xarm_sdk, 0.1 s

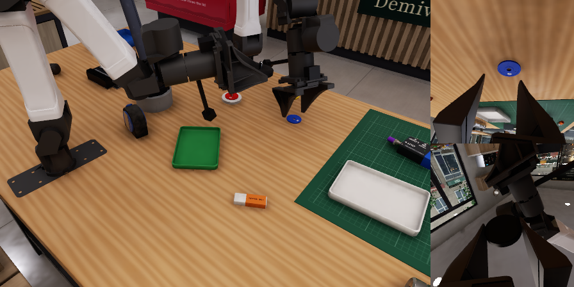R 291 77 169, 55 83 12, -83 56 -4, 55. L 318 201 31, 35 -16 -92, 38 93 -1, 54. Camera 663 -411 482, -55 54 -64, 70 71 0
right.set_servo_cartesian([291.2, 76.7, 169.3, -20.6, 82.7, 35.6])
right.set_gripper_position(620)
left.set_servo_cartesian([318.5, 200.9, 31.3, -179.3, 22.7, 158.0])
left.set_gripper_position(609)

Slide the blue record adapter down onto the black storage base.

right.set_servo_cartesian([291.2, 76.7, 169.3, -20.2, 82.6, 36.0])
right.set_gripper_position(506)
left.set_servo_cartesian([318.2, 205.6, 23.6, -179.6, 22.6, 157.9])
